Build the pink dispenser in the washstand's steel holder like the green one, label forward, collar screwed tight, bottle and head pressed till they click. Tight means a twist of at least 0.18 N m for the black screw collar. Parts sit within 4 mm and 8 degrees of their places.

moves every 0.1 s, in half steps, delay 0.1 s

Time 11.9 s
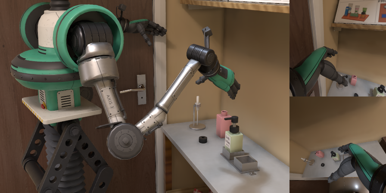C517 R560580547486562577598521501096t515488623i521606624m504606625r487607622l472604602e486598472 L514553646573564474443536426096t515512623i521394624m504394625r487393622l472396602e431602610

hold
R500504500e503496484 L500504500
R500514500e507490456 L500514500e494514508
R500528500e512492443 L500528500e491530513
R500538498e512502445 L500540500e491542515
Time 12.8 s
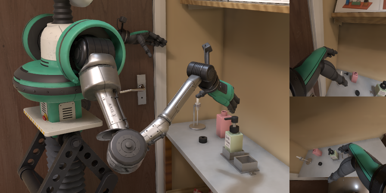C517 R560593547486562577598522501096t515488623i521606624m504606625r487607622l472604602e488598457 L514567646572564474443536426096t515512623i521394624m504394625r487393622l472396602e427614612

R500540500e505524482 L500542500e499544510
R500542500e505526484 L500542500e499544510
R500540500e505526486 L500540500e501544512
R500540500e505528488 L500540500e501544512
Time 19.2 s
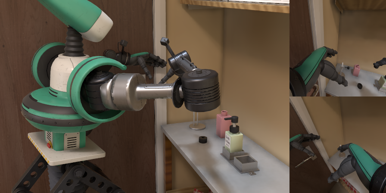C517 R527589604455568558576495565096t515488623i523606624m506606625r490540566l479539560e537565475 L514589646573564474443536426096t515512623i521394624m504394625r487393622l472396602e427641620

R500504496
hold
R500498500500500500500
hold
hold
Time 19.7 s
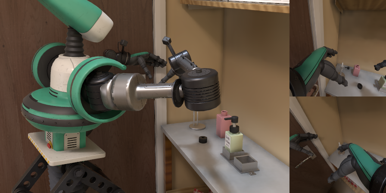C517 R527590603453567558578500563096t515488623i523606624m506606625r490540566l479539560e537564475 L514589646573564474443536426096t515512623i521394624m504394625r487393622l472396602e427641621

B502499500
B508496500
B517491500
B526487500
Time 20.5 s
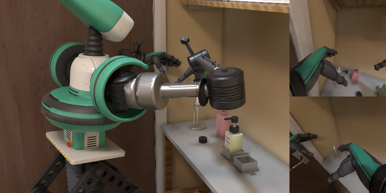C517 R545590604453567558578500563096t515488623i523606624m506606625r490540566l479539560e553564476 L532589648572564474443536426096t515512623i521394624m504394625r487393622l472396602e443641622

B520489500
B511494500
hold
hold
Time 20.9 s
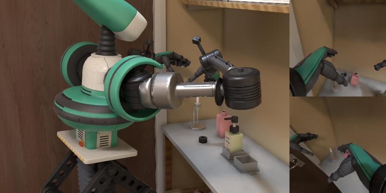C517 R554591605453567558578500563096t515488623i523606624m506606625r490540566l479539560e563564477 L541589648572564474442536426096t515512623i521394624m504394625r487393622l472396602e453641622

hold
hold
hold
hold
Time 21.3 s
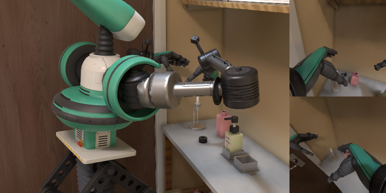C517 R553590605454567558578500563096t515488623i523606624m506606625r490540566l479539560e563564477 L540589648573564474443536426096t515512623i521394624m504394625r487393622l472396602e453641622

R498498500
hold
hold
R502502502500498500500i500499500
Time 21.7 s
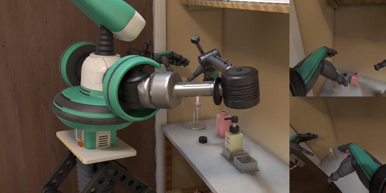C517 R552590605454567558578500563096t515488623i523606624m506606625r490540566l479539560e563564477 L540589648573564474443536426096t515512623i521394624m504394625r487393622l472396602e453641622

R511508509496490494500t500501500m500499500
R519516517491480487500t500503501i500498501m500497500
R525522524487474485500t500504501i500497501m500498500l500500499
R526524526485472485500t500509503i500493502m500494501r500501498l500500498
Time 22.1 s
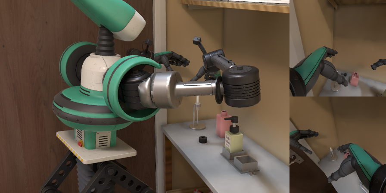C517 R555593607452573550571499570096t515489624i523604625m506604625r490540566l479539560e564564480 L540589648573564475443536426096t515512623i521394624m504394625r487393622l472396602e453641622

R528524526487472483500t500502501i500499500m500499500r500501500l501500500
R528524526487472481500t500506501i500498500m500497500r500500499l501500500
R528524528489472481500t500500499m500499499r500500501l500500501
R528526528489472481500t500503501m500498500
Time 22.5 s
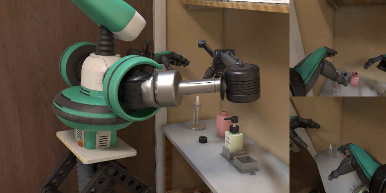C517 R561598612453583531554499584090t515495625i523600626m506601625r490540565l479539559e567564490 L540589648573564475443536426096t515512623i521394624m504394625r487393622l472396602e453641622

R528528530491472481500t500515502i500493501m500493500r500500498l500500498
R530530530493472480500t500500499i501496500m500495500r500500501l501500500
R532532530493472480500t500496498r500500501e504508558
R534534530493472480500t500494498i500499499m500497500l500500501e500504556
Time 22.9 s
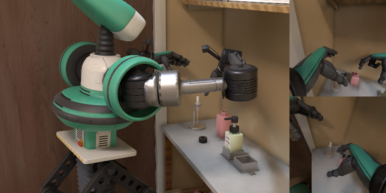C517 R568605618460590516535499594078t515502626i524594626m506595625r490540566l479539559e569567502 L540589648573564475443536426096t515512623i521394624m504394625r487393622l472396602e453641622

R534532532495472478500t500501500i500501500e498510556
R532532532495472478500t500512501i500496501m500493500r500500498l500500498
R532536530495472478500t500501500i500498500m500498500r500500499l501500500
R532534530499472478500t500501500i500499500m500499500
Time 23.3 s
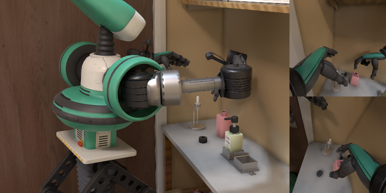C517 R576613624472596504513500599072t515504625i524592626m506590625r490540565l479539559e569569515 L540589648573564475443536426096t515512623i521394624m504394625r487393622l472396602e453641622

R532534530499472478500t500510500i500495500m500494500r500500499l500500499
R532534530501472478500t500501499i500499499m501500500r500500501l500500501
R530536528501472478500t500502500i500499500m500498500l500500501
R528536526501474478500t500494499i500502499m500503500
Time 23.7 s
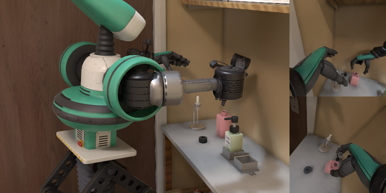C517 R584621631487599500492499600066t515508625i524589626m506588625r490540565l479539559e567574527 L540589648573564475443536426096t515512623i521394624m504394625r487393622l472396602e453641622

R517538515501478482500m500502500
R508538506503482486500
R502524500503490492500
hold
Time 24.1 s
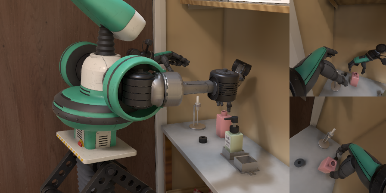C517 R588629634499600500476500597072t515503624i524591625m506590625r490540566l479539560e564578535 L540589648573564474443536426096t515512623i521394624m504394625r487393622l472396602e453641622

hold
hold
R500516500t500501500i500499500
R500532498500500498500t500502500i500498500e500508498
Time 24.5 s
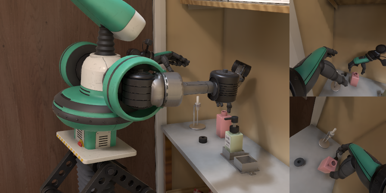C517 R588629634500600500476500597072t515503624i524591625m506590625r490540566l479539560e564578534 L540589648573564474443536426096t515512623i521394624m504394625r487393622l472396602e453641622

R498540498m500499500
R500538498
R500536496m500498500
R500528498m500499500
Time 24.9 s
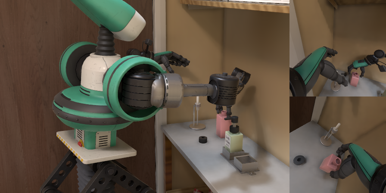C517 R588638633500600500476500597069t515505624i524589625m506589625r490540566l479539560e563581534 L540589648573564474443536426096t515512623i521394624m504394625r487393622l472396602e453641622

R500516498
hold
hold
Rt500503500i500496500m500497500
Rt500506500i500493500m500495500
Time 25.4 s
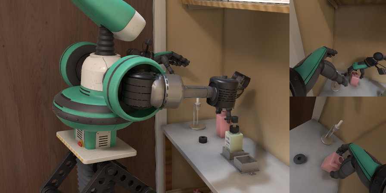C517 R588641633500600500476500597069t515505624i524589625m506589625r490540566l479539560e563583534 L540589648573564474443536426096t515512623i521394624m504394625r487393622l472396602e453641622

Rm500495500
Rt500505500i500494500m500495500
Rt500505500i500494500m500495500
Rm500495500
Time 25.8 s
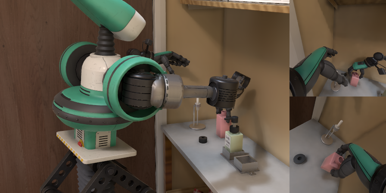C517 R588641633500600500476500597057t515511624i524581625m506583625r490540566l479539560e563583534 L540589648573564474443536426096t515512623i521394624m504394625r487393622l472396602e453641622

Rt500504500i500495500m500495500
Rt500499500i500500501m500495500
Ri500501500m500495500
Rt500506500i500498500m500498500r500500499l500500499
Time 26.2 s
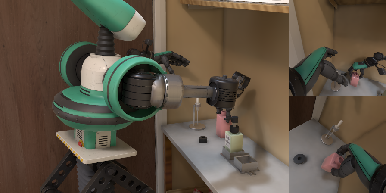C517 R588641633500600500476500597050t515513624i524578625m506577626r490540566l479539560e563583534 L540589648573564474443536426096t515512623i521394624m504394625r487393622l472396602e453641622

Rt500513499i499495499m500497499r500500497l500500498
Rt501518498i499493499m500495498l501500497
Rt501515498m500494498r500500497
Rt501515498i500492499m500492498r500500497l501501497
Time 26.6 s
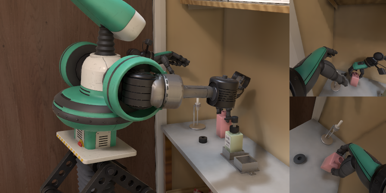C517 R588641633500600500476500597048t515514624i523577625m506577626r490540564l479539558e563583534 L540589648573564474443536426096t515512623i521394624m504394625r487393622l472396602e453641622

Rr500500497
Rr500500497l500500498
Rr500500497l500500498
R500494500500502500500
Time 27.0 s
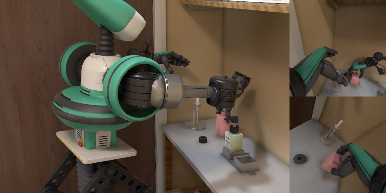C517 R588641633500600500476500597047t515515624i524577625m507577625r490540560l479540555e563583534 L540589648573564474443536426096t515512623i521394624m504394625r487393622l472396602e453641622

R500474500500510500500r500501498l500501498
R500452496500520500500
R503440482502528500500e521456457
R508442468502534500500r500501499l500501499
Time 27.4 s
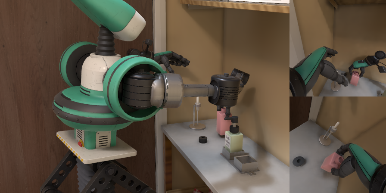C517 R588636633500600500483500599047t515515624i524577625m507577625r490541558l479541552e565580532 L540589648573564474443536426096t515512623i521394624m504394625r487393622l472396602e453641622

R513450457500538500500
R513458451500538502500
R513460447500536502500r499501499
R513460447498536502500
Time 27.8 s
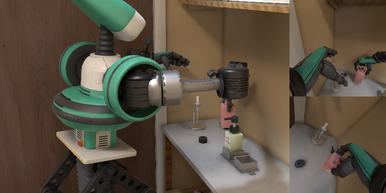C517 R590625624500600501511499599047t515515624i524577625m507577625r490542557l478541551e569571519 L540589648573564474443536426096t515512623i521394624m504394625r487393622l472396602e453641622

R513462449498536500500
R513464449500536500500e499464454
R513466451500538500500e497468458
R513468453500538502500e495472460
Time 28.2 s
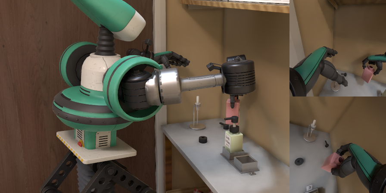C517 R593617613501600501537499593047t515515624i524577625m507577625r490542556l478542551e569563507 L540589648573564474443536426096t515512623i521394624m504394625r487393622l472396602e453641622

R515472455498536502500
R515478455498536500500
R513480457498538500500
R513482457500538500500
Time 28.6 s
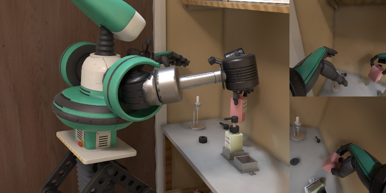C517 R596611603500600501561499579047t515515624i524577625m507577625r490542556l478542551e568559499 L540589648573564474443536426096t515512623i521394624m504394625r487393622l472396602e453641622

R515484459500536500500
R513488459498536500500
R513488461498536500500e495486490
R514490463500536502500e495486490
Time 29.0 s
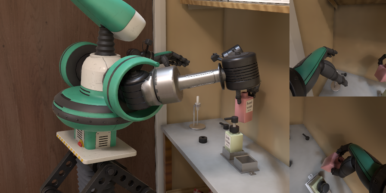C517 R599608593500600501581499559047t515515624i524577625m507577625r490542556l478542551e567557494 L540589648573564474443536426096t515512623i521394624m504394625r487393622l472396602e453641622

R512490463500536502500
R512492463498538500500
R512494463498538500500
R510496465498536500500
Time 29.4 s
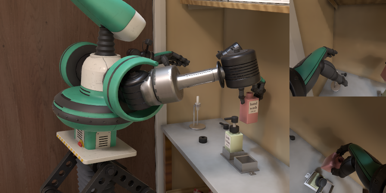C517 R602606585500600501594500534047t515515624i524577625m507577625r490542556l478542551e566554491 L540589648573564474443536426096t515512623i521394624m504394625r487393622l472396602e454641623

R508498464498536500500
R506500464500536500500
R504502466500536500500t502516498r500501499e498492500
R502504468498536500500
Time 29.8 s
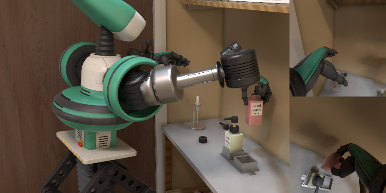C517 R604606577500600501600500507047t515515624i524577625m507577625r490542556l478542551e565554490 L540589648573564474443536426096t515512623i521394624m504394625r487393622l472396602e454641623

R498506468498536500500
R496510468500538502500
R496512470500538502500
R494514470498536500500
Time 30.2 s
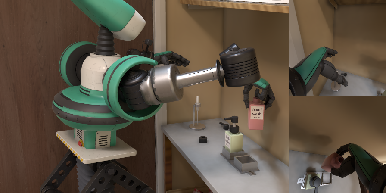C517 R604607570500600501598500479047t516515624i524577625m507577625r490543556l478542551e565554491 L540589648573564474443536426096t515512623i521394624m504394625r487393622l472396602e453641622

R490516469498536500500
R488518471500536500500e502502506
R486522473500536500500e501500508
R482522473498538500500
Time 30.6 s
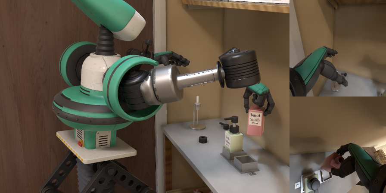C517 R602611564500600501589500454047t516515624i524577625m507577625r490543556l478542551e566555491 L540589648573564474443536426096t515512623i521394624m504394625r487393622l472396602e453641622

R480524473498538502500
R482526473500536502500
R482526473500536500500e500500504
R480526473500536500500e499490508 Le500500500
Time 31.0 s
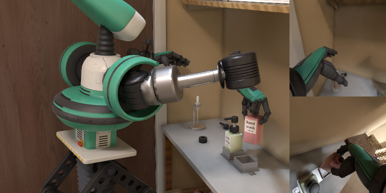C517 R598617558500600501572500431047t516515624i524577625m507577625r490543556l478542551e566557492 L540589648573564474443536426096t515512623i521394624m504394625r487393622l472396602e453641622

R480524475500536502500e501500508
R481524479500538502500e503508510
R485530489498538500500e503502520
R490530501498536500500e504498530
